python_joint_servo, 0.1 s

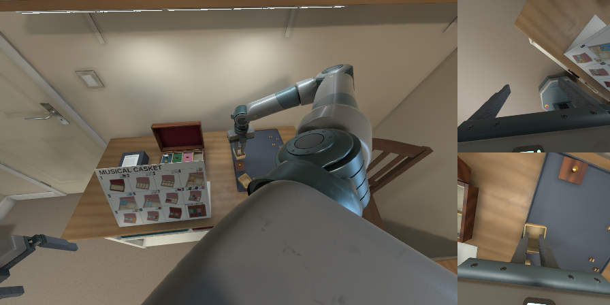R joints 52 82 -86 114 -110 62 -109, 402 -511 83, 0 0 -100, -56 -83 0, 25. L joints 114 -23 147 115 85 40 103, 529 288 190, 0 0 -100, 0 -100 0, 128. Torso joints 851. Base. Head -50 52. Camera 103 -61 769, 39 -47 -79, -77 -64 0
right.servo_j([0.909, 1.423, -1.495, 1.983, -1.922, 1.090, -1.902])
right.gripper.move(0.025)
left.servo_j([1.995, -0.407, 2.563, 2.003, 1.477, 0.694, 1.792])
left.gripper.move(0.128)
torso.move(0.851)
base.move(0.000, 0.000, 0.000)
head.move(-0.871, 0.908)

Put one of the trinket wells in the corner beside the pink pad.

right.servo_j([0.974, 1.248, -1.471, 1.934, -1.938, 1.207, -1.738])
right.gripper.move(0.029)
